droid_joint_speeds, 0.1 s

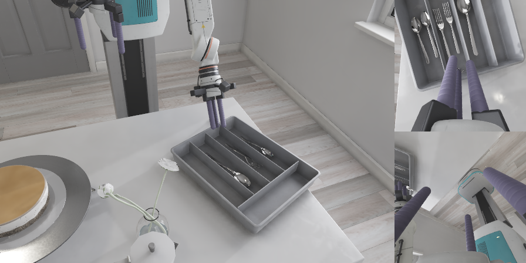R joints 156 33 42 114 112 88 -156, 491 -152 317, 0 0 -100, 0 -100 0, 116. L joints 139 -15 5 111 5 9 25, 682 138 81, 58 0 -82, 26 -95 18, 22. Torso joints 686. Camera 1377 -217 704, -71 29 -64, 35 94 3

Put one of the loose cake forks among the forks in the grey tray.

[0.00, 0.00, 0.00, 0.00, 0.00, 0.00, 0.00, 0.00, 0.12, -0.06, -0.06, -0.22, 0.38, -0.71, 0.33, 1.00, 0.000]
